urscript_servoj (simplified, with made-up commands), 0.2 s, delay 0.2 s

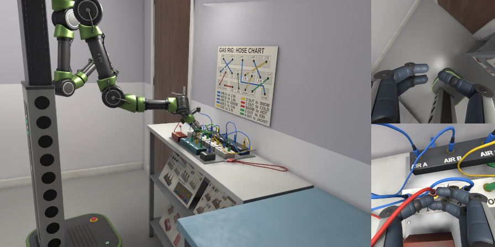R joints 17 8 79 53 -66 58, 643 -290 897, 61 -6 -79, -18 -98 -7, 0, tips 0 -7 127, 12 13 132, -12 -2 126. L joints 26 -14 140 27 -109 100, 358 342 1057, 11 33 -94, 48 -84 -24, 16, tips 0 17 130, 12 -16 131, -12 -16 130. Torso joints 743. Base. Camera -283 -1559 1334, 54 81 -24, 84 -54 3
right: servoj([0.2938, 0.1467, 1.3869, 0.9244, -1.1487, 1.0071])
right: rq_move(255)
right: set_thumb([0.000, -0.007, 0.127])
right: set_index([0.012, 0.013, 0.132])
right: set_middle([-0.012, -0.002, 0.126])
left: servoj([0.4508, -0.2452, 2.4499, 0.4744, -1.9109, 1.7489])
left: rq_move(223)
left: set_thumb([0.000, 0.017, 0.130])
left: set_index([0.012, -0.016, 0.131])
left: set_middle([-0.012, -0.016, 0.130])
set_torso([0.743])
set_base([0.000, 0.000, 0.0000])

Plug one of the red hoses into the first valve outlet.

right: servoj([0.2942, 0.1405, 1.3787, 0.9254, -1.1456, 1.0018])
right: set_thumb([0.000, 0.011, 0.111])
right: set_index([0.012, -0.010, 0.118])
right: set_middle([-0.012, -0.009, 0.120])
left: servoj([0.4487, -0.2433, 2.4501, 0.4737, -1.9123, 1.7513])
left: rq_move(222)
left: set_thumb([0.000, 0.018, 0.130])
left: set_middle([-0.012, -0.015, 0.131])
